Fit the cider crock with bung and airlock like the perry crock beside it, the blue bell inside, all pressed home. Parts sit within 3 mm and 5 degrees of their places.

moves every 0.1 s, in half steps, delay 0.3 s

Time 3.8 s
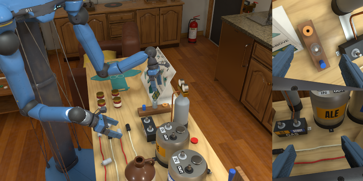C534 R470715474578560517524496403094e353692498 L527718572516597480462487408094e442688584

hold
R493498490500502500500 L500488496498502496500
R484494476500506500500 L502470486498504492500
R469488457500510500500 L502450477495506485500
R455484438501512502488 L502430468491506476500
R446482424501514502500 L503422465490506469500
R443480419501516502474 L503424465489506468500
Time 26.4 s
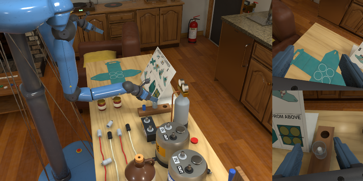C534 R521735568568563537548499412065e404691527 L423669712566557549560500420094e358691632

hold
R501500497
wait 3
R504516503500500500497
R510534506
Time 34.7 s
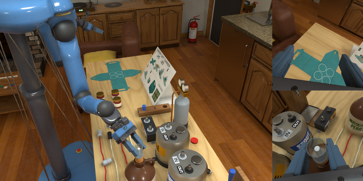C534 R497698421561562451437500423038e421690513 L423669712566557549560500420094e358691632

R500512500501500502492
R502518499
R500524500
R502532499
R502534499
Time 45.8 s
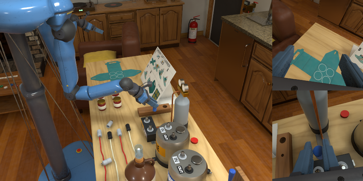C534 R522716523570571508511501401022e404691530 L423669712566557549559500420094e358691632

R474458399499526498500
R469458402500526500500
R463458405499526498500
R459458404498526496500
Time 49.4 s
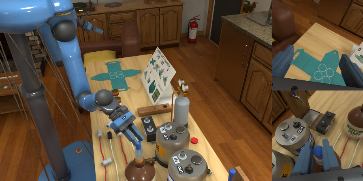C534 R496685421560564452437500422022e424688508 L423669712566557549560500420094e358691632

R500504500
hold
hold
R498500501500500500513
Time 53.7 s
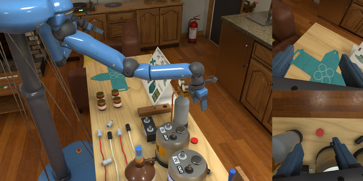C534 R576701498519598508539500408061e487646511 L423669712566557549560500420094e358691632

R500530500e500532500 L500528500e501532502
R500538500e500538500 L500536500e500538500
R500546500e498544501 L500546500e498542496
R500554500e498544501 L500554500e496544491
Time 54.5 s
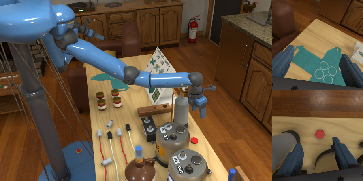C534 R576715498519598509540500408061e487657511 L423683712566557549560500420094e358702631

R500538500e501542502 L500540500e501540502
R500538500e500542500 L500540500e501542502
R500540500e500542500 L500542500e500542500
R500544500e500542500 L500542500e499542498
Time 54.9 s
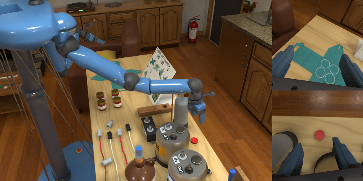C534 R576724498519598509540500408061e487666511 L423692712566557549560500420094e358711631

R500544500e500542500 L500542500e499542498
R500538500e500542500 L500538500e501540502
R500536500e500542500 L500538500e501540502
R500540500e500542500 L498542501e500542500
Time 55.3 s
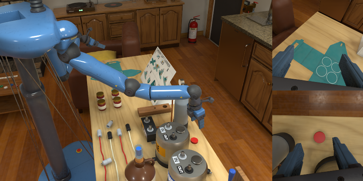C534 R576733498519598509540500408061e487676511 L423701712566557549560500420094e358720631

R500544500e500544500 L498544501e499542498
R500542500e500544500 L500542500e500542500
R498540501e500544500 L499540498e500542500
R500540500e500542500 L499540498e500542500
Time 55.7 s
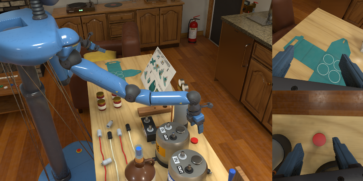C534 R576742498519598509540500408061e487685511 L423710713566557549560500420094e358729631

R500538500e500542500 L500538500e501542502
R499532498e500542500 L500532500e503540507
R500524500e500536500 L500522500e504532509
R500512500e500520500 L500512500e503518505
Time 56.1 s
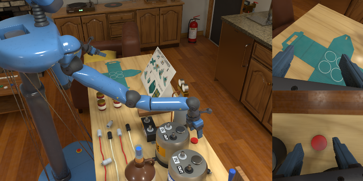C534 R576752498519598509540500408061e487694511 L423720712566557549560500420094e358739631

hold
hold
hold
hold
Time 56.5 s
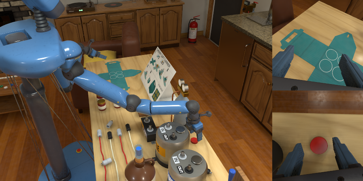C534 R576756498519598509540500408061e487701511 L423724712566557549560500420094e359746632

hold
R498512501
R497522499
R497530499
R497532499
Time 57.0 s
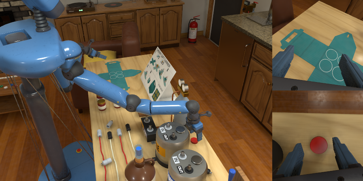C534 R576756498519598509540500408061e487701511 L423724712566557549560500420094e358746632

R497530499
R499520498
R500510500
hold
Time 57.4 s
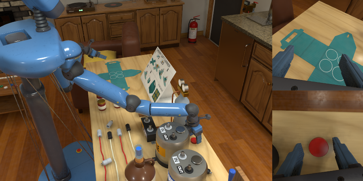C534 R576762498519598509540500408061e487702511 L423724712566557549560500420094e358746632

hold
R500498500500502500496
hold
hold
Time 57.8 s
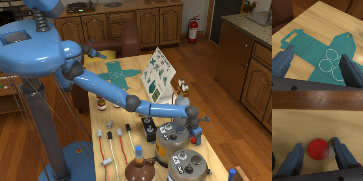C534 R576765498519598509540500408061e487702511 L423724712566557549560500420094e358746632

R500500500500500500496
hold
R500500500500500500496
hold
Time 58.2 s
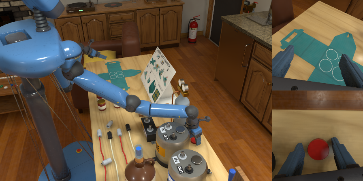C534 R576765498519598508539500408053e487702511 L423724712566557549560500420094e358746632

R497500499500500500496
hold
R500500500500500500496
hold
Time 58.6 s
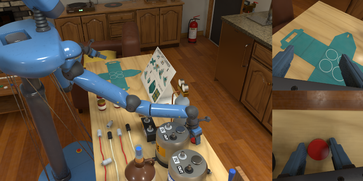C534 R576765498519598508539500408045e487702511 L423724712566557549560500420094e358746632

R500498500500500500496
hold
hold
R500500500
hold
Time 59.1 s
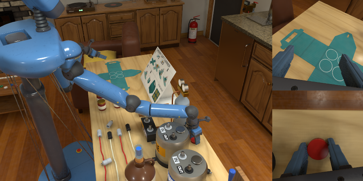C534 R576765498519598508539500408042e487702511 L423724712566557549560500420094e358746632

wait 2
R500494500 L498496501
R500486500e498488501 L498488501e500488500
R500478500e500476500 L500478500e499476498
R498470501e500468500 L500470500e498466496
R497464499e498464501 L499464498e499462498
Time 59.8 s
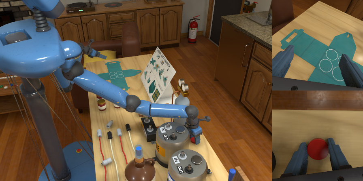C534 R576764498519598508539500408042e487702511 L423723712566557549560500420094e359746632

R499456498e500460500 L499454498e501458502
R500448500e500460500 L500448500e503458507
R500450500e500460500 L500450500e503458507
R500458500e500460500 L498458501e501460502
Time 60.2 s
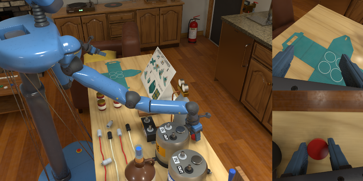C534 R576757498519598508539500408042e487696511 L423716712566557549560500420094e358739632

R500460500e500460500 L498462501e500460500
R500458500e500462500 L500460500e500460500
R500462500e498462501 L500462500e499460498
R500462500e500462500 L500460500e499460498
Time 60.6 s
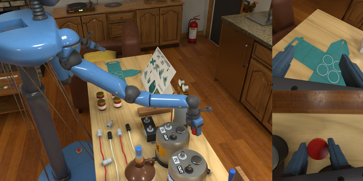C534 R576746498519598508539500408042e487687511 L423705712566557549560500420094e359730633

R500460500e500462500 L500462500e499460498
R500460500e500462500 L500462500e499460498
R500460500e500462500 L500460500e500460500
R500460500e500462500 L500460500e500460500
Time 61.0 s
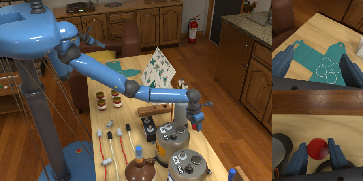C534 R576738498519598508539500408042e487678511 L423697712566557549560500420094e359721633

R500460500e500462500 L500460500e499460498
R498462501e500462500 L498462501e499460498
R498460501e498462501 L498460501e500460500
R500460500e500460500 L499460498e499460498
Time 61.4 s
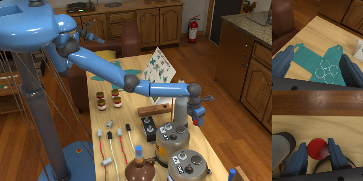C534 R576729498519598508539500408042e487669511 L423688712566557549560500420094e359712634

R500458500e500460500 L499458498e500460500
R499460498e500460500 L500462500e499460498
R499462498e500460500 L500462500e499460498
R500460500e500460500 L500460500e500460500
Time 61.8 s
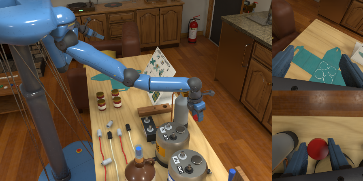C534 R576720498519598508539500408042e487660511 L423679712566557549560500420094e359704633

R500458500e500460500 L500458500e501460502
R500460500e500462500 L498460501e500460500
R500462500e500462500 L498462501e499460498
R500462500e500462500 L500462500e499460498
